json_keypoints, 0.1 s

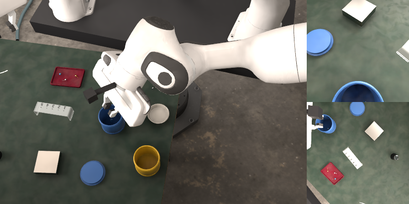R 541 -206 372, 11 12 -99, 83 -55 2, 80. L 512 -8 99, 47 -38 -80, -63 -78 0, 16. Camera 834 228 841, -44 -15 -88, -27 96 -3
{"right": {"points": [528.1, -220.9, 490.4, 499.3, -178.4, 371.0, 582.8, -233.4, 373.2]}, "left": {"points": [455.8, 37.1, 195.1, 500.7, -22.2, 99.3, 523.2, 5.4, 99.4]}}

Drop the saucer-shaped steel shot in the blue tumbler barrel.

{"right": {"points": [528.0, -220.7, 490.5, 499.3, -178.3, 371.0, 582.8, -233.3, 373.3]}, "left": {"points": [451.6, 40.7, 231.2, 483.9, -33.9, 135.2, 531.6, 24.6, 135.5]}}
